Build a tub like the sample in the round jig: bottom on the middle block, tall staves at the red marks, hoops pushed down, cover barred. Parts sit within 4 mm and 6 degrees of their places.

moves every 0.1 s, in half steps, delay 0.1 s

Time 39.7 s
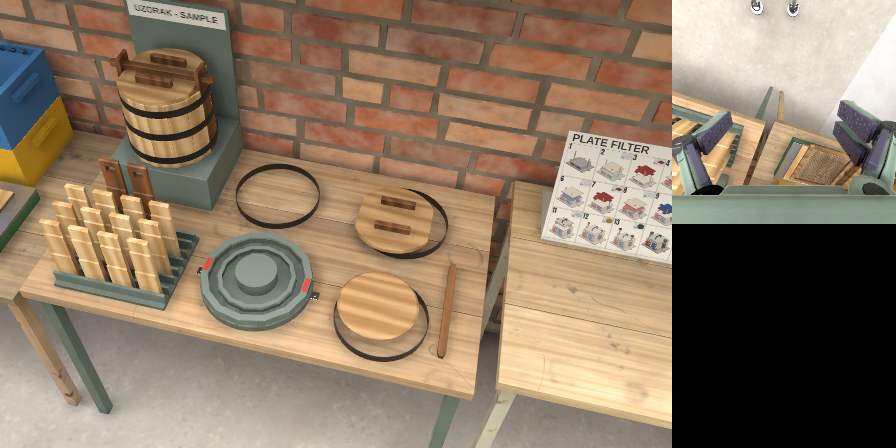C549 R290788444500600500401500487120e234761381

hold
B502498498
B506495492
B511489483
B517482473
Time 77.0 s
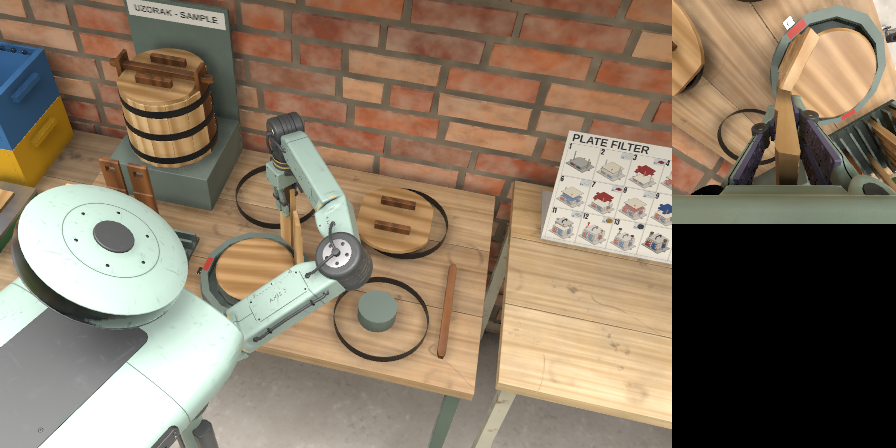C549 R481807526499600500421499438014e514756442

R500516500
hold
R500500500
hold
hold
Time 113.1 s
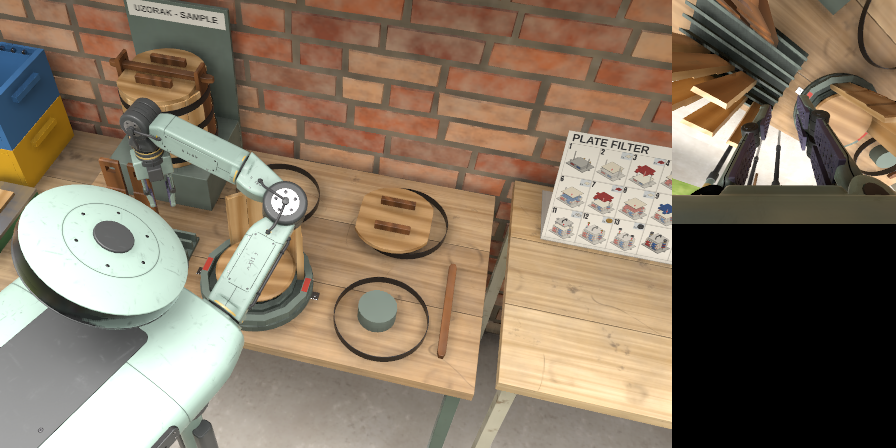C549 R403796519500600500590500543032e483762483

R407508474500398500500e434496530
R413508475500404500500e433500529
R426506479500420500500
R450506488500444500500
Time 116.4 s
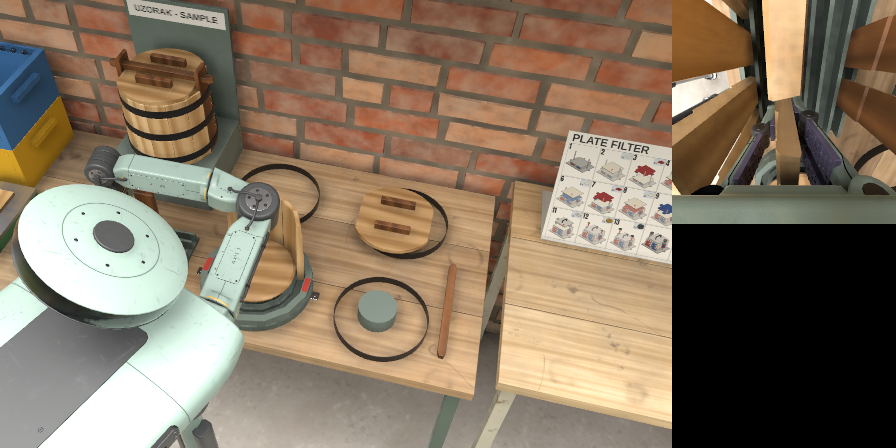C549 R379826513500600500523500597014e467777495

R500448500
R500438500e492476497
R500444500
R500458500
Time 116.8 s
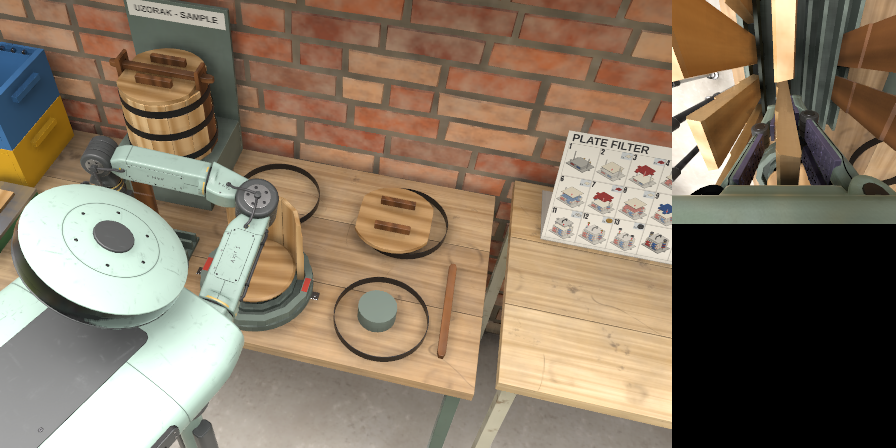C549 R379816513500600500523500597014e466773494

R500476500
hold
hold
R500500500
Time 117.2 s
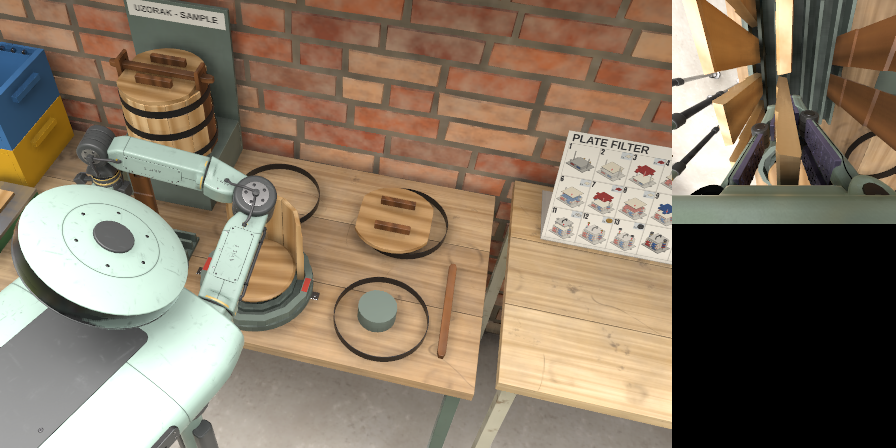C549 R379811513500600500523500597014e465771494

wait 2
R517498504500522500500
R535494507500544500500
R559492510500568500500
R573490514500584500500
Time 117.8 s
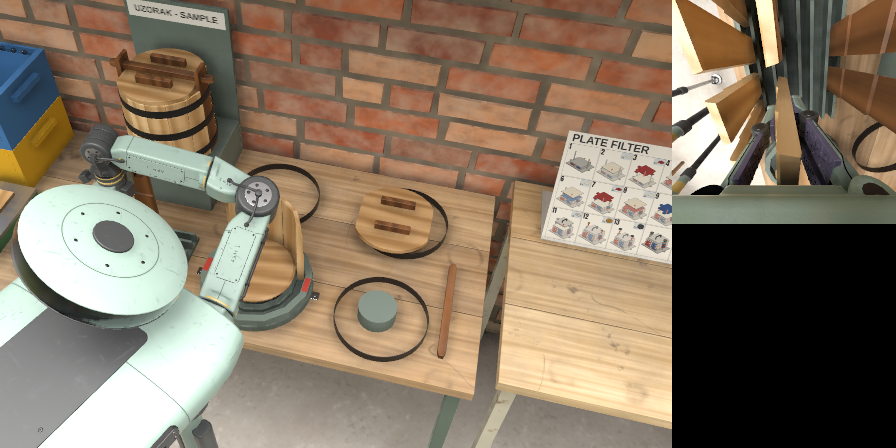C549 R382810514500600500537500593014e468770493

R580490516500594500500
R583490513500598500500
R581490515499598498500e559478458
R582488516499598498500e554478456
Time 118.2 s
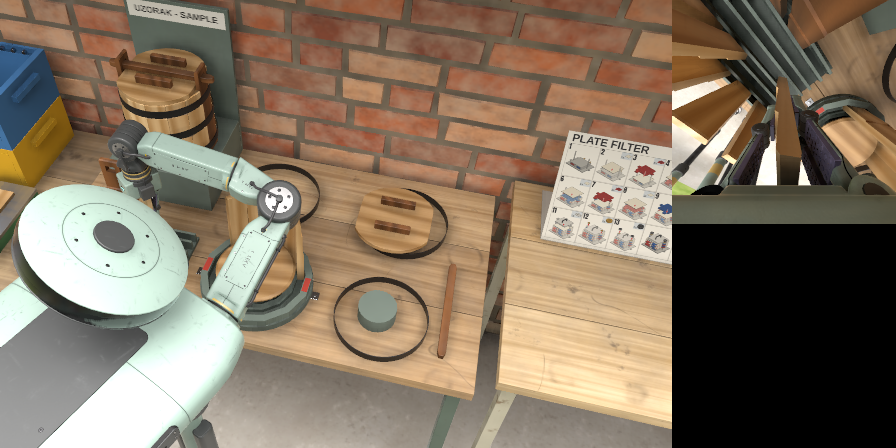C549 R398809516499600500585500552014e481765485

R588488517500596500500
R592488516502594499500
R584492515500596497500
R569494512499592498500e533490464
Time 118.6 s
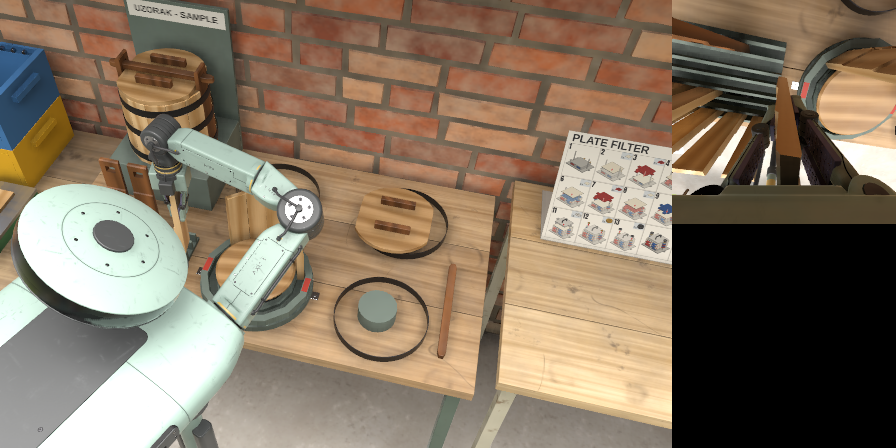C549 R416806520500600500599500486014e493760474

R566500512499572498500e534516476
R567504511499546498500e534520476
R562504508500522497500e529514475
R545504503e521510482
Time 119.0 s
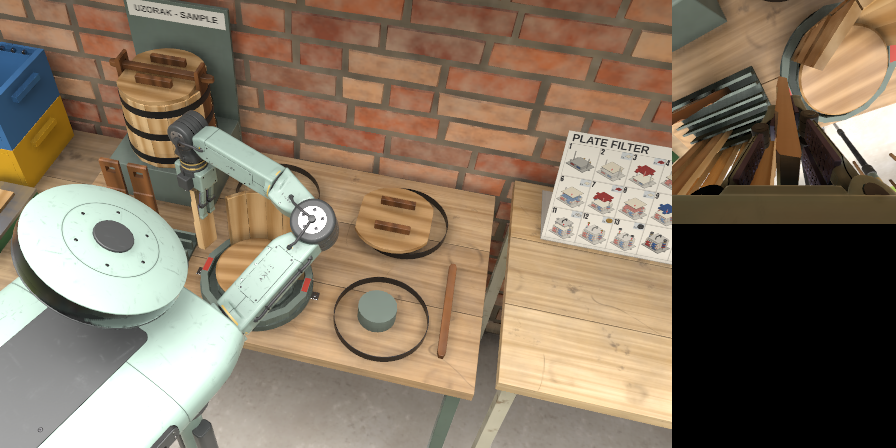C549 R430806522500600499579499439014e500760467

R525512502e515510490
R508520501e507508496
R500518500e503506500
R498508501500500500500
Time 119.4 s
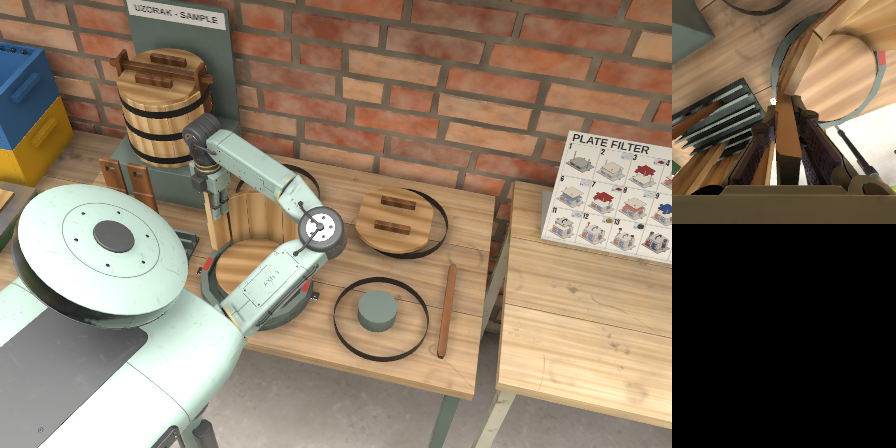C549 R437809523501600500577499437014e504762465

hold
hold
hold
R504516505
R509532508498500501500
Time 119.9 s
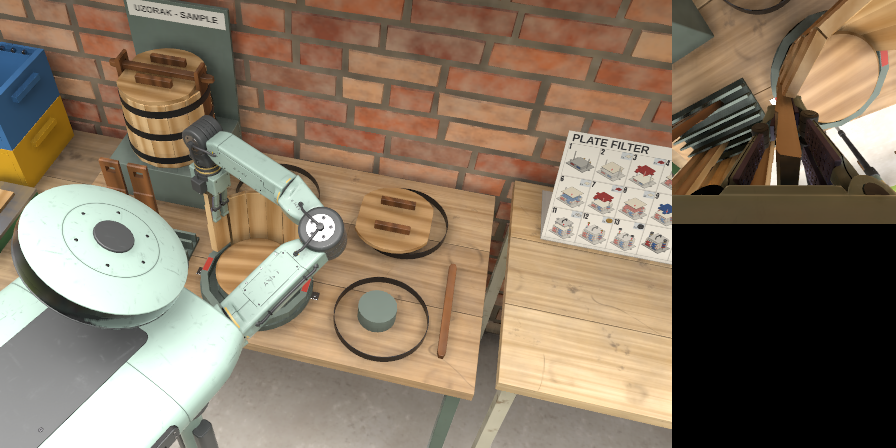C549 R437810523501600500577499437014e504763465

R509540508
R507534505
R503532500
R502534499
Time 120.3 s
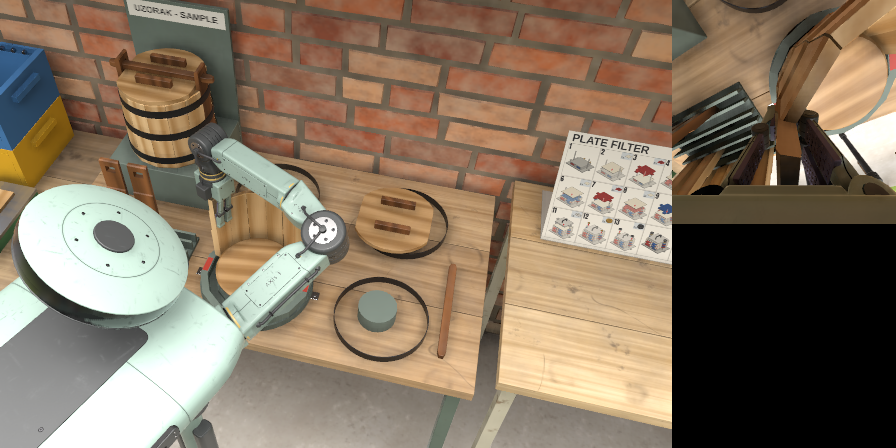C549 R438817524501600499577499437014e505766465

R500532500
R500528500501500502515
R500516500
R502506499500500500500
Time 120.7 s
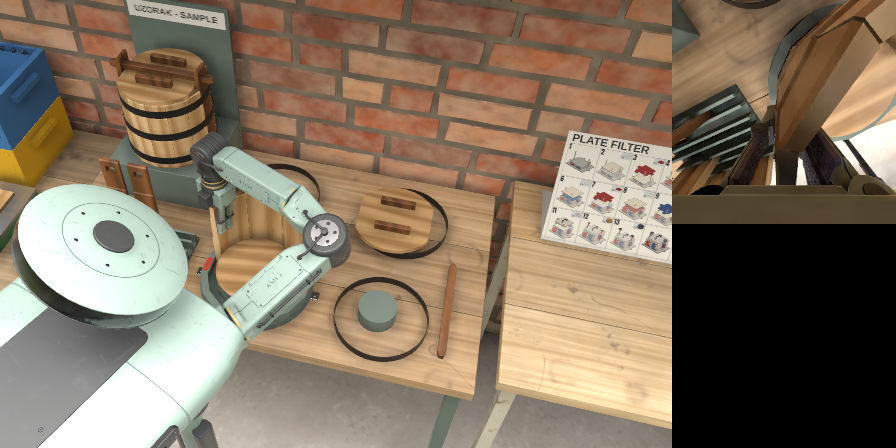C549 R438824524500600500577500437018e506769465

R500500500
hold
hold
R500492500
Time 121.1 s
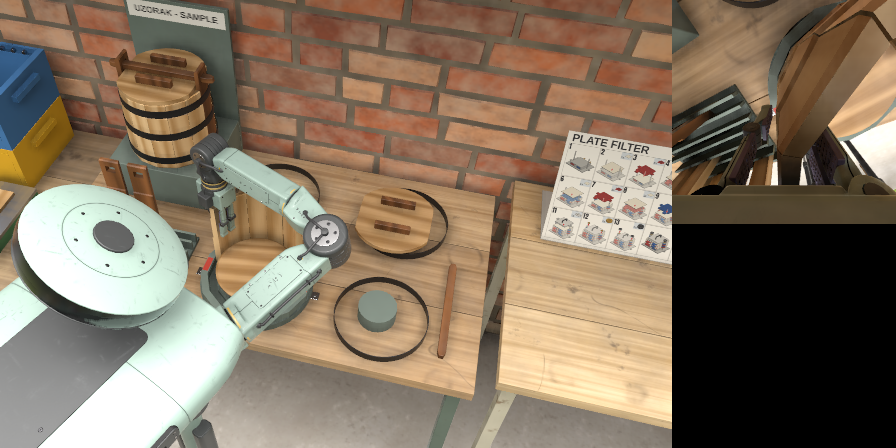C549 R438824524501600499577499437029e506770465

R500456500
R500414500
R500386500
R500384500
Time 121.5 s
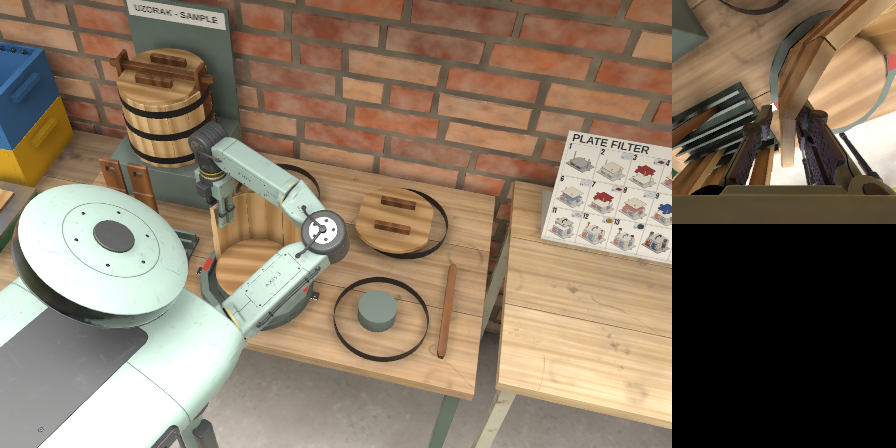C549 R438812524500600500577499437029e505765465

R500396500e479458497
R496420498500498500503e481472503
R476456500500490500500
R451488498500478500500
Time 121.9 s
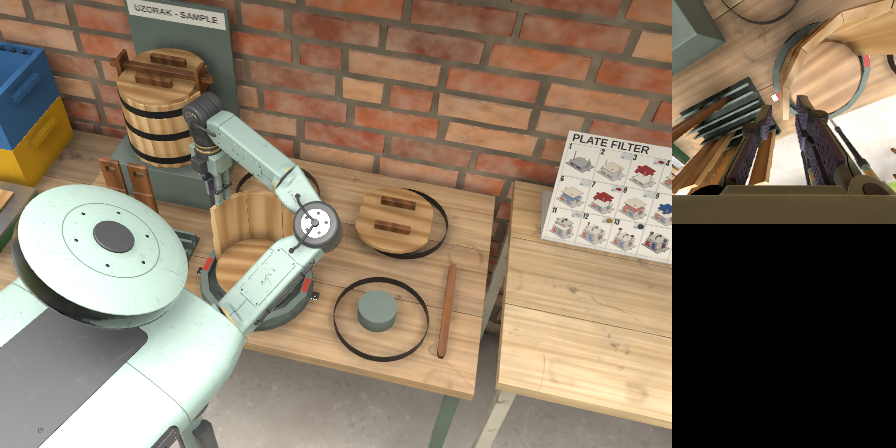C549 R438793524500600500578500438032e501757464

R423508493500454500500
R406510491500434500500
R394508490500418500500
R394508490500412500500
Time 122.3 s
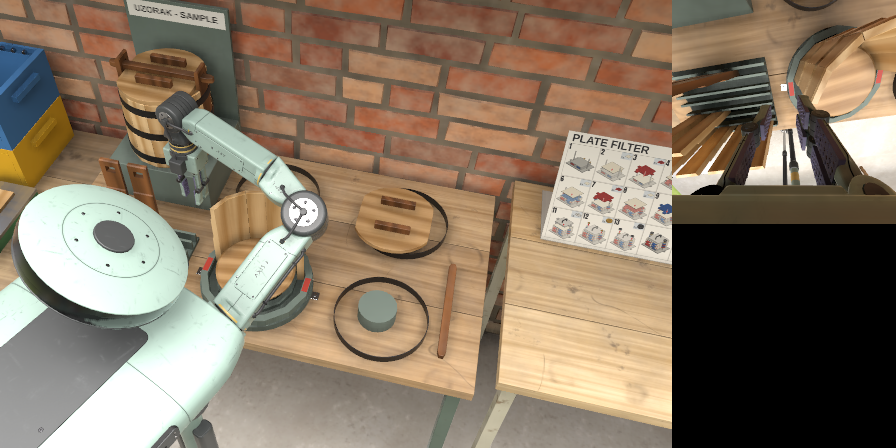C549 R421794523500600500595500469032e494757471

R394508490500416500500
R392510490501418502500
R392510490500420503500
R394510490500420503500e418524549
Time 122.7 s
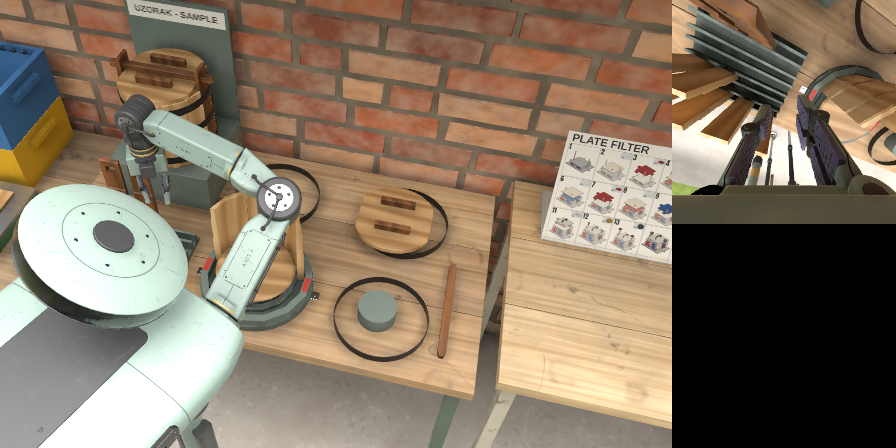C549 R399795521501600500596499528032e480760483

R392508490501418502500e410522546
R392508490501416502500
R390508489501414502500
R397508491500418500500
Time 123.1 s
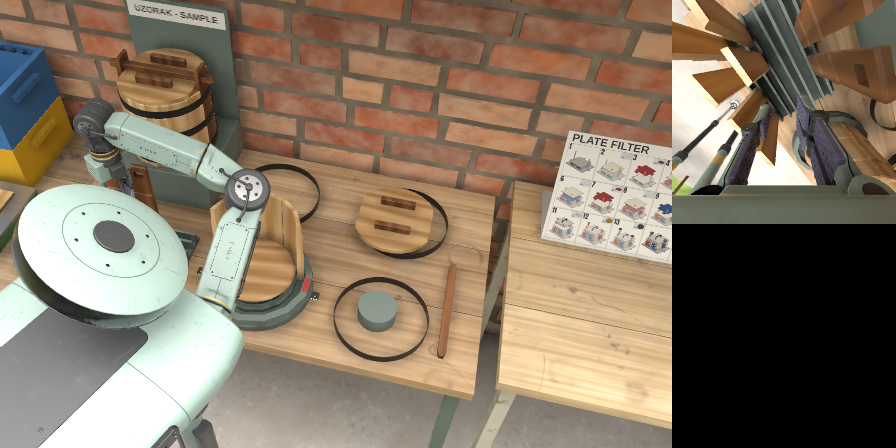C549 R377797519500600500564500577032e462764493

R414508492500432500500
R437506494500450503500e449488502
R468502496500474503500e479480494
R489498499501490502500
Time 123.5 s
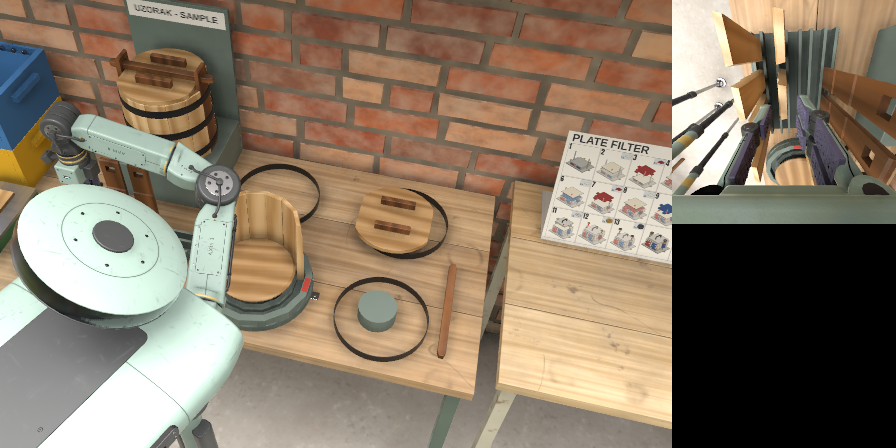C549 R361799517500600499525501597032e445765496

R498500501501498502500
hold
hold
hold
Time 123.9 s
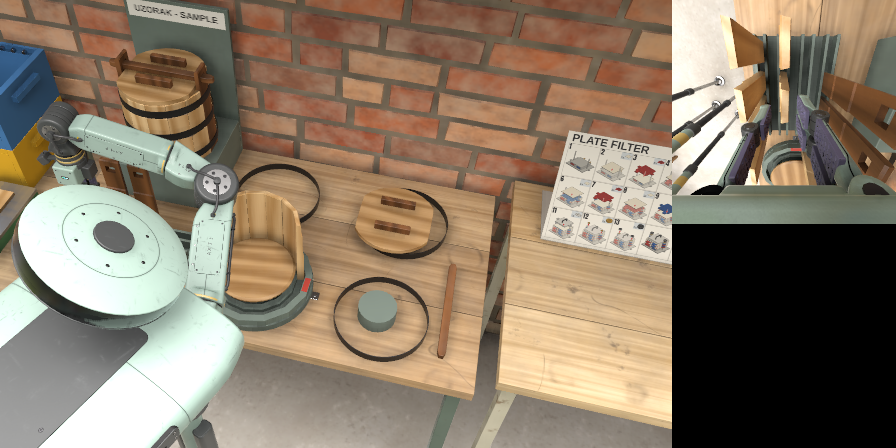C549 R361799517499600500523500597032e445763495

R501520502
R500544503
R500570503500502497500
R500584500
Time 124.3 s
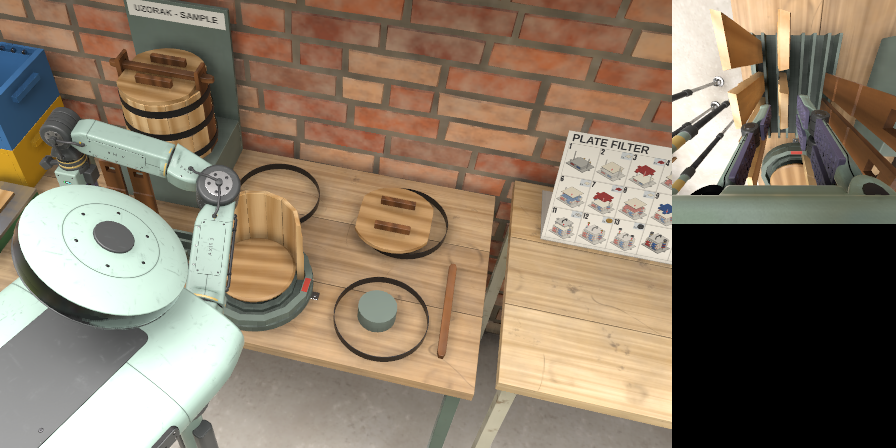C549 R361804518499600500523500597032e446765496

R500590500500500500500
R500584500
R500564500
R499542498
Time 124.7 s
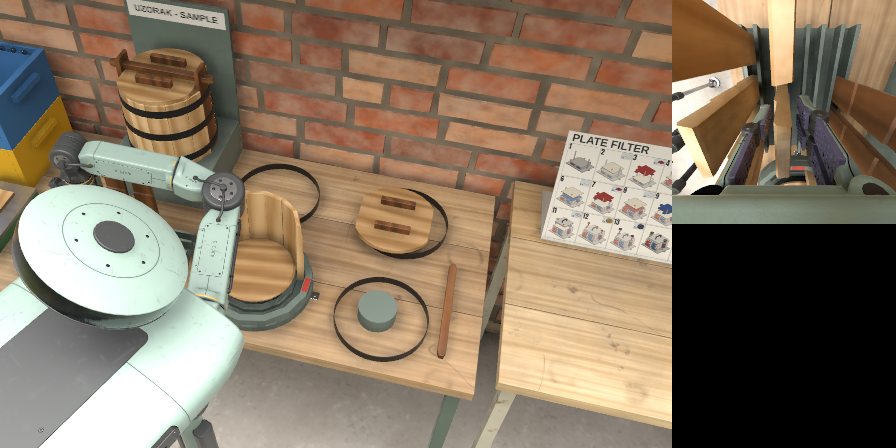C549 R361822518500600500523500597032e448773498

R500520500
hold
hold
R500498500500500500467
hold
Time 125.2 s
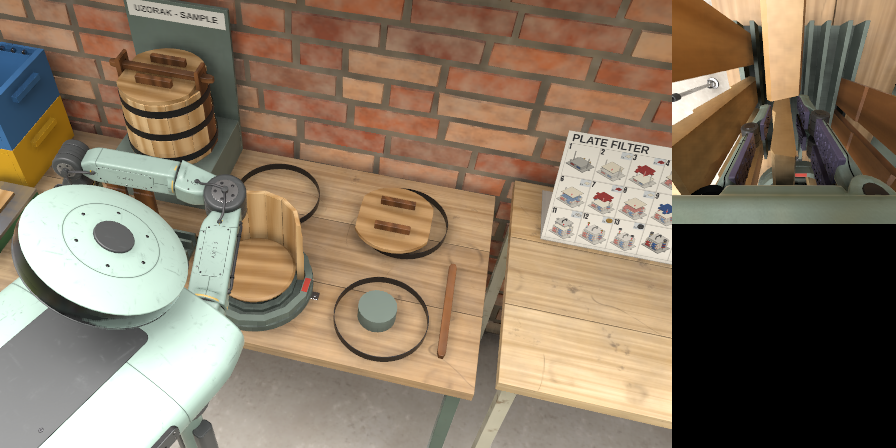C549 R361826518500600500524500597032e448776499

hold
hold
hold
hold
